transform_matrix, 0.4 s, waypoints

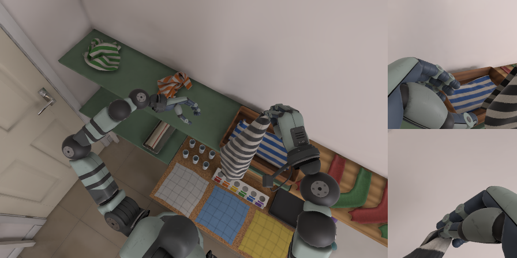R 466 -54 961, 56 56 -62, 44 44 79, 0, tips 11 38 105, 18 41 105, 3 42 107, -11 38 102. L 473 152 722, -11 -86 -50, -99 13 1, 37, tips 13 -15 105, 17 -64 106, 4 -65 105, -11 -65 102. Base. Camera 128 -4 1431, 39 17 -91, 51 -86 6
right matrix: -0.709 0.435 0.556 0.466 0.706 0.436 0.558 -0.054 0.000 0.788 -0.616 0.961; gripper: 0.000; thumb: 0.011 0.038 0.105; index: 0.018 0.041 0.105; middle: 0.003 0.042 0.107; ring: -0.011 0.038 0.102
left matrix: -0.058 -0.992 -0.115 0.473 -0.495 0.128 -0.859 0.152 0.867 0.007 -0.499 0.722; gripper: 0.037; thumb: 0.013 -0.015 0.105; index: 0.017 -0.064 0.106; middle: 0.004 -0.065 0.105; ring: -0.011 -0.065 0.102
base: 0.000 0.000 0.000

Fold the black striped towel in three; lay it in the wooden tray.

right matrix: -0.822 0.357 0.444 0.468 0.569 0.516 0.640 -0.051 -0.001 0.779 -0.627 0.960; thumb: 0.017 0.072 0.087; index: 0.015 0.021 0.095; middle: 0.004 0.030 0.099
left matrix: -0.072 -0.987 -0.142 0.478 -0.492 0.159 -0.856 0.153 0.867 0.009 -0.497 0.721; middle: 0.004 -0.064 0.105
